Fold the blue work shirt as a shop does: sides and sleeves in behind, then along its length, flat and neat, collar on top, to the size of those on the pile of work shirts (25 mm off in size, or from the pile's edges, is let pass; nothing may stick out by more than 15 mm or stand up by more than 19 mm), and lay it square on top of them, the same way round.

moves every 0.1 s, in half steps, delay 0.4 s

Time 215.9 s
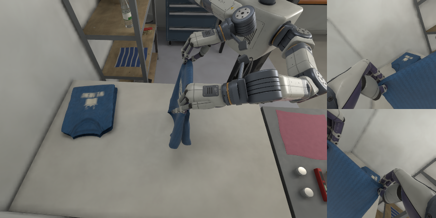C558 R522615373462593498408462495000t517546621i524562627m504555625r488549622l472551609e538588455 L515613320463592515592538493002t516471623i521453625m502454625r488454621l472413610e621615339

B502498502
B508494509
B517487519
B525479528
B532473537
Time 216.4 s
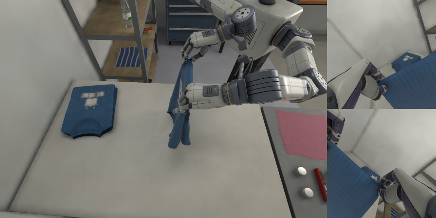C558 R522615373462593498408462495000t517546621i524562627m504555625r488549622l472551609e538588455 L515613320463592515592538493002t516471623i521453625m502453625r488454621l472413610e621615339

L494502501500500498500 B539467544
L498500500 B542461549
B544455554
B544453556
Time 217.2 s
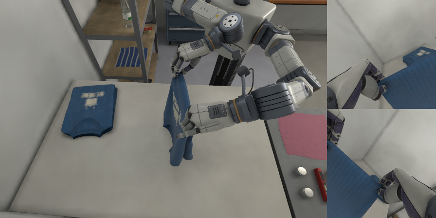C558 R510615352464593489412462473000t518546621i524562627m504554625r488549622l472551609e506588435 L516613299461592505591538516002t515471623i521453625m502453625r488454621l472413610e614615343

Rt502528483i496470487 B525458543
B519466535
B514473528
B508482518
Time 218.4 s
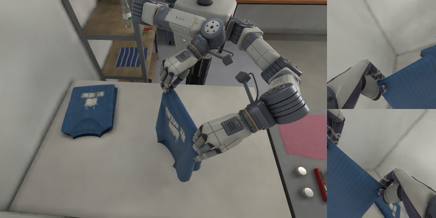C558 R503615338467592480421462451000t518546621i521563627m504553625r488549622l472551609e478588417 L522613287461592496584538538002t514470623i521453625m502453626r488454621l472413610e605615354

hold
Rr500499500
hold
Rm501489495
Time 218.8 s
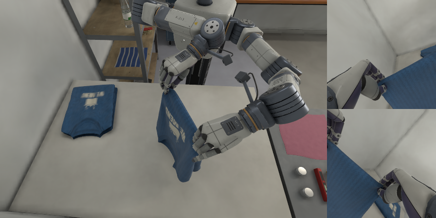C558 R502615338467593480421462452000t518546621i523562628m504553625r488549622l472550609e478588417 L521613288461592496584538538002t514470623i521453625m502453626r488454621l472413610e605615354

hold
hold
Rt502530482i497469486l500499500
hold
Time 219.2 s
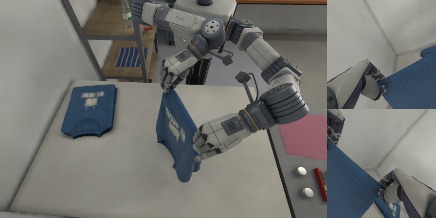C558 R502615338467593480421462452000t518546621i523562628m504553625r488548622l472550609e478588417 L521613287461592496584538538002t514470623i521453625m502453626r488454621l472413610e605615354

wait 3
R498500500
R492500500 L495500503
R484500501498498502500 L489498506498498502500
R479498502 L484498507
R477498502498498502500 L485498505498498502500
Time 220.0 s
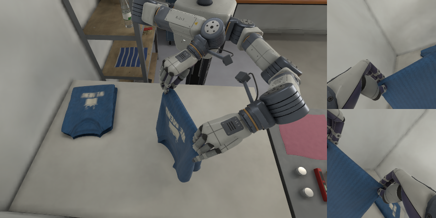C558 R502615338467593480421462452000t518546621i521562628m504553625r488548622l472549609e478588417 L521613287461592496584538538002t514470623i521453625m502453626r488454621l472413610e605615354

R475498501498496502500 L485498505497498504500
R471498502497496504500 L484498507497496504500
R469498502495496503500 L482498507497496504500
R465498501495496503500 L478496510497498504500
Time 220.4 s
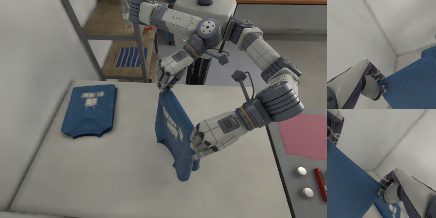C558 R499615338467592479422461451000t518546621i521562628m504553625r488548622l472549609e475588417 L519613288460592494584539539002t514470623i521453625m502453626r488454621l472413610e605615354

R459498502495496503500 L473496511495496505500
R454498503495496503500 L471496511495496505500
R451498502495494505500e456496524 L469498512495494505500
R446498503495492505500e454496527 L465496513495494505500
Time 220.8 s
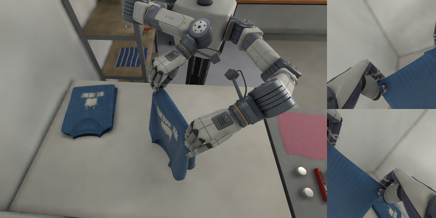C558 R492614338465590475425457450000t518546621i521562628m504553625r488548622l472549609e467588420 L515613290458590491582542540002t514470623i521453625m502453626r488454621l472413610e605617354

R438496502493492505500e449500530 L462496517493494507500
R434496503493492505500 L458496518493494507500
R430498502493492507500 L453498519493494507500
R424498501491492506500 L449496520492492509500
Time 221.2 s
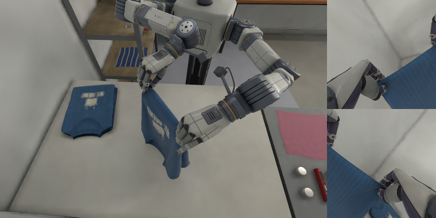C558 R481614338464588470428453448000t518546621i521562628m504553625r488548622l472549609e458588425 L508612292455588486578546541002t514470623i521453625m502453626r488453621l472413610e605617354

R420498500491490506500 L449496522492492511500e492496500
R416498499490490508500e445510548 L446496524490492510500e486492499
R414496501490490508500 L443496527490490508500
R413494499488488508500 L439494528490490510500
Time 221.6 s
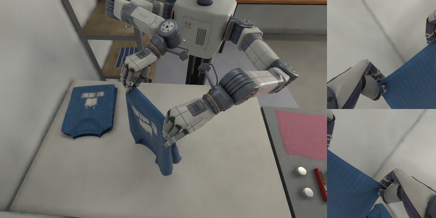C558 R466613338462585463434447447000t518546621i521562628m504553625r488548622l472549609e446590432 L497611296452585478574553542002t514470623i521453625m502452626r488453621l472413610e603618354

R411498498488488508500 L437496528490490510500
R407500497488488510500e453524552 L435498530490490510500
R407500495488488510500e459522549 L435498530488490510500
R409498496488488508500m501490494e462526547 L434498532487490512500
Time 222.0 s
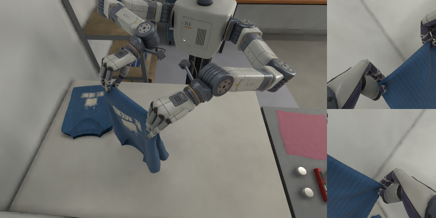C558 R449613337461580455440441446000t518546621i521563628m504553625r488548622l472549609e437592440 L487610300448580470568560543002t514470623i521453625m502452626r488453621l472413610e600617354

R409498496488488508500i498468486e467528544 L434498532489490512500
R409500496486488509500e472528539 L432498531489490512500
R411502494488488510500t502529483 L432498531488490510500
R414500493488488510500 L434498532488490510500
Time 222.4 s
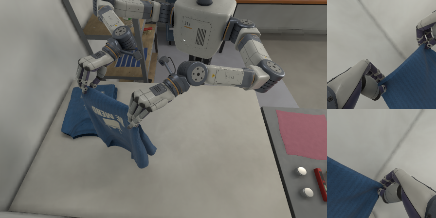C558 R427612336460573444450432446000t519547621i521563628m504552625r488548622l472549609e425599453 L471609307444572459559569542002t514470623i521453625m502452626r488453621l472413610e589619354

R418498493488488508500 L436500532490488510500
R424500493488488508500 L439500530490490510500e435516519
R428500494488488508500 L441500529490490510500e436512522
R432500492488490508500 L443500527490490510500e438512524
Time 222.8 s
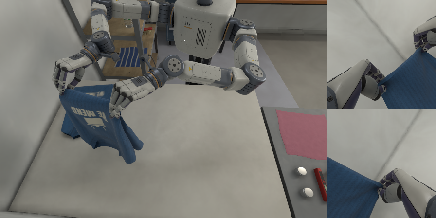C558 R408612334461565435460424449000t520547621i522563628m504550624r488548622l472549609e420605460 L456609314442564449550577540002t514469623i521452625m502452626r488453621l472413610e575624356

R436500493490490508500 L443502529490492510500
R440502492490490508500 L448502526490492508500
R444500493491492506500 L452500523493492507500
R450500494491492506500r500499500 L454500523493494507500t506465484e452492527
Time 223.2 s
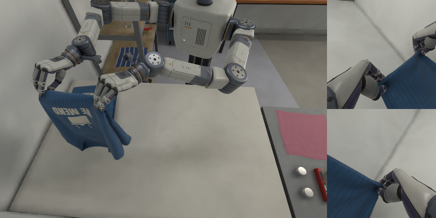C558 R394612332463558427468419451000t520547621i522563628m504550624r488548622l472549609e418609462 L444608319442557441542582538002t514469623i521452625m502452626r488453621l472413610e564626359

R454500495491492506500 L459500522493494507500e458482526
R458502494493494505500 L463500519493494507500e464476525
R464500495493496505500 L466500516494496507500e464480525
R468500496493496505500 L471500514495496505500e466482526
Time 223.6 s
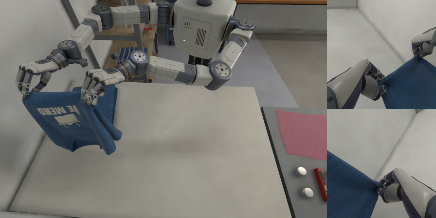C558 R380612330466550421477414455000t520547621i522563628m504550624r488547622l472549609e417618460 L432609325442549434534587534002t513469623i522452625m502452626r488453621l472413610e549628367

R472500496495496503500 L472502515495496503500e468480526
R474498497495496503500 L477500514497496504500e471484525
R478498498495496503500 L482500511497496504500
R482502496497496504500 L484498509497498504500
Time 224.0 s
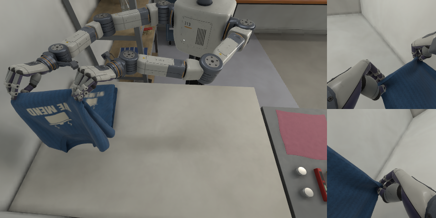C558 R372612329468545417482411458000t520548621i523564628m504550623r488547622l472549609e419626455 L424609328443543430529590531002t513469623i522452625m502452626r487453621l472413610e541624373

R484500497497498504500 L484500509497498504500
R484502497498498502500 L486500507497498504500
R486500499496498501500 L486500507498498502500
R488498500 L488500508498498502500
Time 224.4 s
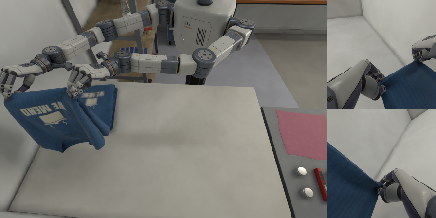C558 R367612328470543415485410460000t520548621i523564628m504549623r488547622l472549609e421629450 L419609330444540427526592530002t513469623i522452625m502452626r487453621l472413610e536622378

L493500505
hold
hold
hold
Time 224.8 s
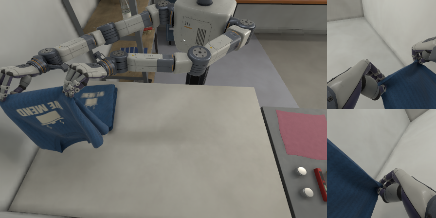C558 R364613328470541414486409462000t520548621i523564628m504549623r488547622l472549609e424630445 L416609332444538426524593529002t513469623i522452625m502452626r487453621l472413610e532622382

hold
hold
hold
hold
L502498500
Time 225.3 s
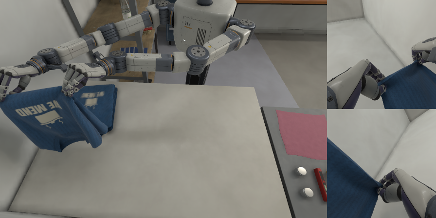C558 R364612327470541414486409462000t520548621i523564628m504549623r488547622l472549609e424630445 L416609332444537426524593529002t513469623i522452625m502452626r487453621l472413610e531623383

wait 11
R500504500 L500504500
R500508500 L500508500
R500512498 L500512500
R500516500 L502516502
R500520500 L502520500
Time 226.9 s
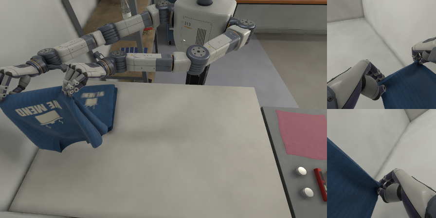C558 R364612328470541414486409462000t520548621i523564628m504549623r488547622l472549609e424630445 L416609332444537426524593529002t513469623i522452625m502452626r487453621l472413610e531623383

R500524502502500500500 L502524500500502498500
R500528502 L502528502502502498500
R499534504 L502532502
R501536504502500500500 L499536504502502500500
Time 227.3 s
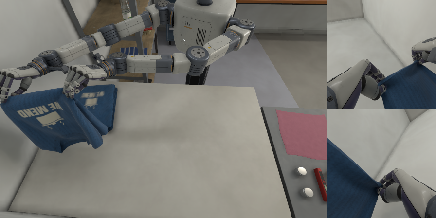C558 R364616327470541414486409462000t520548621i523564628m504549623r488547622l472549609e424633445 L416612332444537426524593529002t513469623i522452625m502452626r487453621l472413610e532625383

R499540506 L501538506500502498500
R499540514502498498500 L499542514502502498500e503514496
R500540522504498499500 L500540522502504498500
R498532530504500499500 L498534530
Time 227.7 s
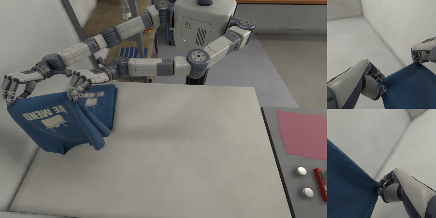C558 R364621328470541414486409461000t520548621i523564628m504549623r488547622l472549609e424636446 L416617332444538427525592529002t513469623i522452625m502452626r487453621l472413610e532627382

R498526530504502499500 L498528530502504500500
R496520530504502499500 L498520532504504501500
R498516530504502501500 L498516528504504499500
R498510528504502501500 L498512528502504498500
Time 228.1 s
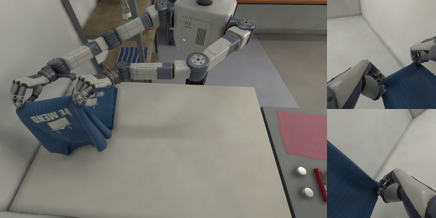C558 R363631331471544415486410458000t520548621i523564628m504549623r488547622l472549609e421642453 L416627336443540428527592530002t513469623i522452625m502452626r487453621l472413610e533632381

R497510526502502500500 L499508526500504500500
R498506522502502500500 L500504522
R498504518 L498504518502502500500
R500500512 L499502516
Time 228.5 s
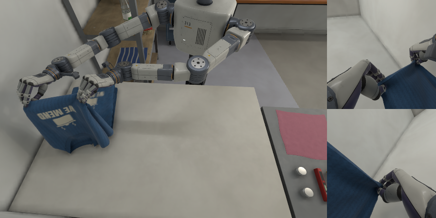C558 R363635338470547417485412456000t520547621i523564628m504549623r488547622l472549609e418644461 L415632342441542431528591531002t513469623i522452625m502452626r487453621l472413610e534635380

R498502510 L500500512
R499500506 L501500506
hold
hold
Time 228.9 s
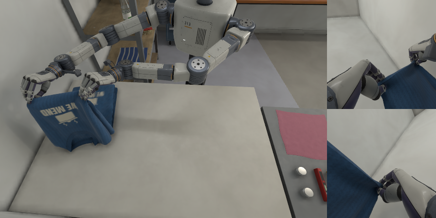C558 R362636342469548418485412455000t520547621i523564628m504549623r488547622l472549609e417644465 L415633346440542432528591531002t513469623i522452625m502452626r487453621l472413610e534636380

hold
hold
hold
hold
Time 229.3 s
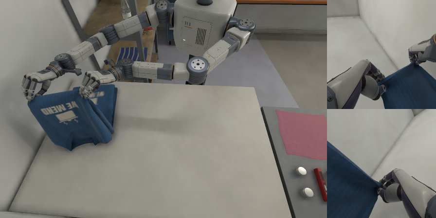C558 R362636344469548418485412454000t520547621i523564628m504549623r488547622l472549609e416645467 L414633348440542432528591532002t513469623i522452625m502452626r487453621l472413610e534636381

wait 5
Re500506498 L500498500500502500500
Re503512496 Le501494496
Re505512497
Re505512495
Re506514493 L502500502
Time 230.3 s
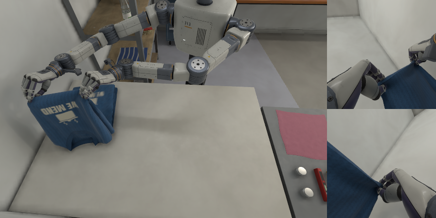C558 R362636344469548418485412454000t520547621i523563628m504549623r488547622l472549609e416645466 L414633348440542432528591531002t513469623i522452625m502452626r487453621l472413610e534636380

Re506516493
Re508518491
Re510522490
Re511524486
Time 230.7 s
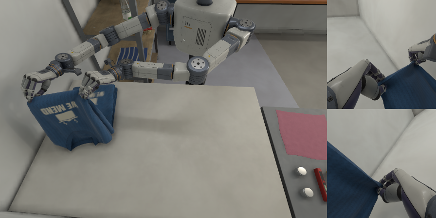C558 R362636344469548418485412454000t520547621i523563628m504549623r488547622l472549609e417648466 L414633348439542433528591531002t513469623i522452625m502452626r487453621l472413610e534635380

Re513526484
Re516528481
Re521530476
Re524532470
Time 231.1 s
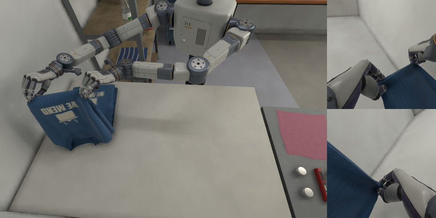C558 R362636344469548418485412454000t520547621i523563628m504549623r488547622l472549609e419652463 L414633348439542433528591531002t513469623i522452625m502452626r487453621l472413610e534635380

R500498500e527530467
Re530528463
Re533524460
Re525516466
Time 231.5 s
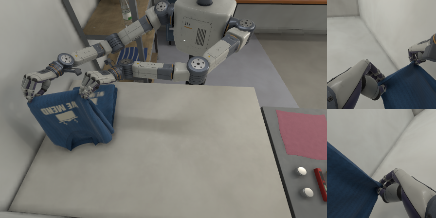C558 R362636344469548418485412454000t520547621i523563628m504549623r488547622l472549609e422657460 L414633348439542433528591531002t513469623i522452625m502452626r487453621l472413610e534635380

hold
hold
R500500500500502500500
hold
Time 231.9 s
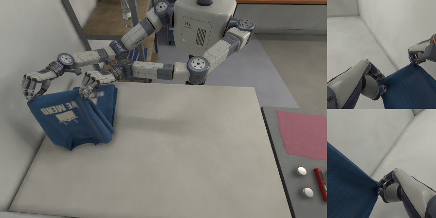C558 R362636344469548418485412454000t520547621i523563628m504549623r488547622l472549609e430664451 L414633348439542433528591531002t513469623i522452625m502452626r487453621l472413610e534635380

hold
R500498500
hold
hold
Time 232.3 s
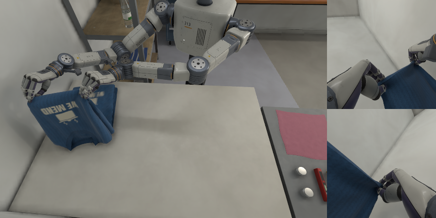C558 R362636344469548418485412454000t520547621i523563628m504549623r488547622l472549609e430664451 L414633348439542433528591531002t513469623i522452625m502452626r487453621l472413610e534635380

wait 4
R503500496 L502500498 B500500499
R506500489500498500500 L507500493500498500500 B500500497
R512500480500496500500 L515500487500496500500 B500500494
R520498473500496500500 L520498480500496500500 B500500490
R525500468500496500500 L524498474500496500500 B500500487
R528500461500494500500 L528500473500494500500 B500500485
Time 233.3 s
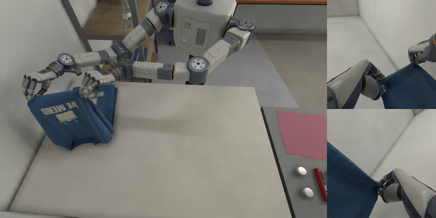C558 R362636343468548418484412454000t520547621i523563628m504549623r488547622l472549609e430664451 L414633348439542433528591531002t513469623i522452625m502452626r487453621l472413610e534635380

R532500453500492500500 L533500468500492500500 B500500482
R537498448500492500500 L538500465500492500500e524496474 B500500480
R540500445500492500500 L541500461500492500500 B500500479
R542498443500492500500 L541498459500492500500 B500500479
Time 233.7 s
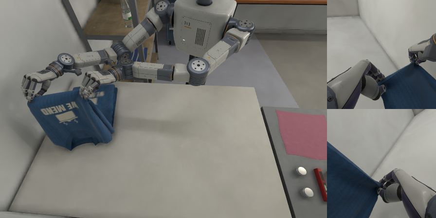C558 R362636343469548418484412454000t520547621i523563628m504549623r488547622l472549609e431663451 L415633347439542433528591531002t513469623i522452625m502452626r487453621l472413610e534636378

R542500443500492502500 L541498459500492500500 B500500478
R543500441500492502500 L541500457500492500500 B500500477
R540500443500492500500 L541500459500492500500e528496473 B500500478
R540498445500492500500 L539500461500492500500 B500500479
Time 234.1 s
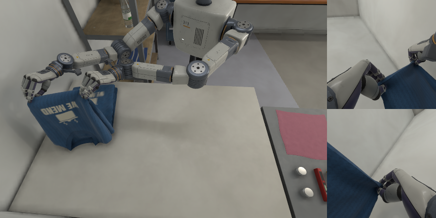C558 R362636343469548418484412454000t520547621i523563628m504549623r488547622l472549609e432659451 L415633348440542432528591531002t513469623i522452625m502452626r487453621l472413610e533636374

R537498450500492500500 L536498464500492500500 B500500481
R532500455500492500500 L533500468500492500500 B500500483
R528500461500494500500 L528500473500494500500 B500500485
R523500468500496500500 L523500478500496500500 B500500488
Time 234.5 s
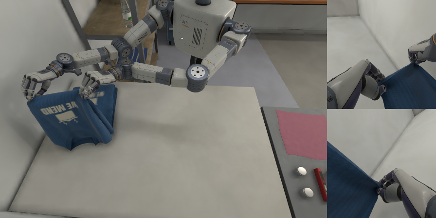C558 R362637344468548418485412454000t520547621i523563628m504549623r488547622l472549609e435654451 L414633348439542433529591531002t513469623i522452625m502452626r487453621l472413610e532636368

R517498477500496500500 L517500485500496500500 B500500491
R511498484 L513500488 B500500494
B500500497
hold
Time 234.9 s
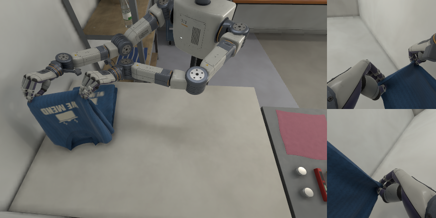C558 R362636344468548418485412454000t520547621i523563628m504549623r488547622l472549609e436650450 L414633348439542433529591531002t513469623i522452625m502452626r487453621l472413610e532637366

R500500500
hold
hold
hold
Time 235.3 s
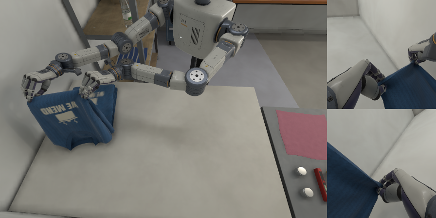C558 R362636344468548418485412454000t520547621i523563628m504549623r488547622l472549609e436648450 L414633348439543433529591531002t513469623i522452625m502452626r487453621l472413610e531637365

hold
R499504506 L499504506502498500500
R500508512 L500508512502496498500
R498512518502498500500 L498512518502496498500
R497512524504496499500 L497514524504494499500
R498520532504496499500 L498520530506490499500
R496526538506496499500 L496524540509488498500
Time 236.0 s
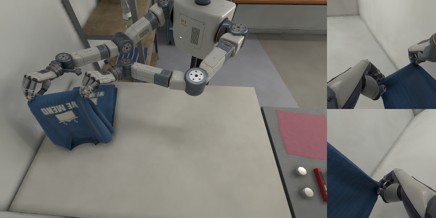C558 R362637345468548418485412454000t520547621i523563628m504549623r488547622l472549609e436650451 L414634349441543432529590533002t513469623i522452625m502452626r487453621l472413610e530638366

R495534546507494497500 L494532548511486498500
R494536552507494497500 L494536552511486498500
R495542556509494498500 L493542554511488498500e469518543
R495542556510496500500 L495544556511492498500e472514539
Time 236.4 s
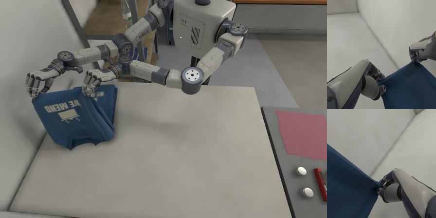C558 R362642351471552420486414450000t520547621i523563628m504549623r488547622l472549609e434656457 L414639355446547431527588539002t513469623i522452625m502452626r487453621l472413610e526640371

R495542554508498502500 L495544554510496500500
R496542550508500502500m501494497 L496542548510498500500
R495540544506500499500 L496538542508500500500
R496534538506500499500 L496532538506500499500
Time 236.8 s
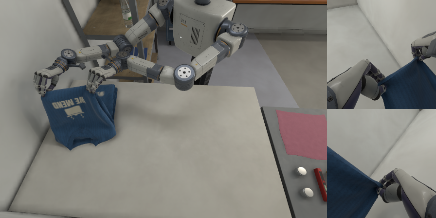C558 R361649362474556421486417445000t520547621i522563628m504548623r488547622l472549609e432662465 L413646365452553430525585547002t513469623i522452625m502452626r487453621l472413610e520644377

R498528530 L498526530504500499500
R497520524504500501500i496467486 L499522524504500501500
R499516516 L499516516504500501500
R500510512502500500500t500530482i496467486 L498510512
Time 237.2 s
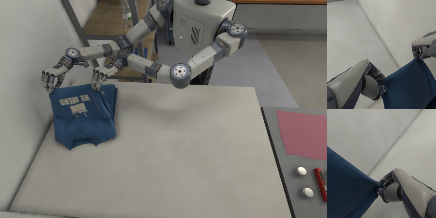C558 R359659373474561425487421440000t521547621i523563628m504548623r488547622l472549609e431670476 L411656376452558433524581553002t513469623i522452625m502452626r487453621l472413610e516649385

L499506506
hold
hold
hold
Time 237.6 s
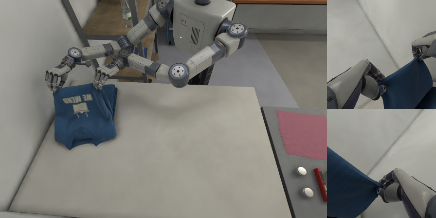C558 R359663377474562426487422439000t521547621i523563628m504548623r488547622l472549609e431672480 L411660380452559435524580555002t513469623i522452625m502452626r487453621l472413610e515651388

R500500500
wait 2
R501500496 L503500496 B500500499
R504500489502498500500 L508500491 B500500497
R510500480502496500500 L511500486500498500500 B500500493
R516500471500496500500 L514500480500494500500 B500500489
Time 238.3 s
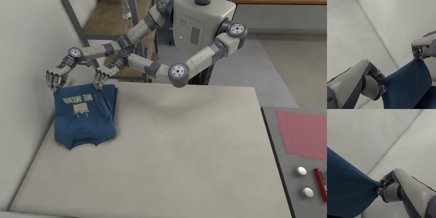C558 R359663377474562426487422439000t521547622i523563628m504548623r488547622l472549609e431672480 L411660381452559435524580555002t513469623i522452625m502452626r487453621l472413610e515651388

R520500461500494500500 L520500473500494500500 B500500486
R523498456500494500500 L523498468500494500500e515496475 B500500484
R526500450500492500500 L526498462502492500500e515496475 B500500482
R530500445500492500500 L529500459502492500500e518500473 B500500479
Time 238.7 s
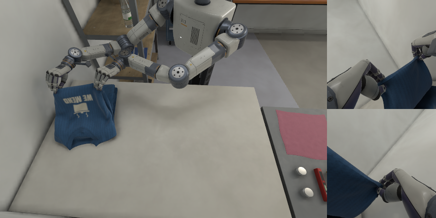C558 R359663377474563427487423438000t521547622i523563628m504548623r488547622l472549609e431671480 L411660380452559435525580555002t513469623i522452625m502452626r487453621l472413610e515652387

R532500443500492500500 L531502459500492500500e520504471 B500500478
R532500441500492500500 L531500459500490500500e520502471 B500500478
R532500441500490500500 L531498457500490500500 B500500479
R530498443500490500500 L529498457500492500500 B500500479
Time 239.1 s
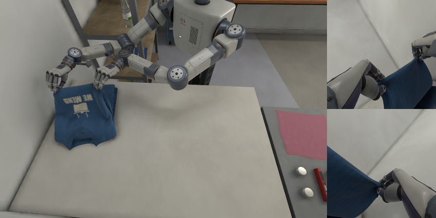C558 R359663377474563426487422438000t521547622i523563628m504548623r488547622l472549609e433669479 L411660380452559435524580555002t513469623i522452625m502452626r487453621l472413610e514651384

R527498446500492500500 L528500463500492500500 B500500480
R526500452500494500500 L525500466500492500500 B500500482
R522500460500494500500 L520500471500494500500 B500500485
R517500467 L517500475500494500500 B500500487
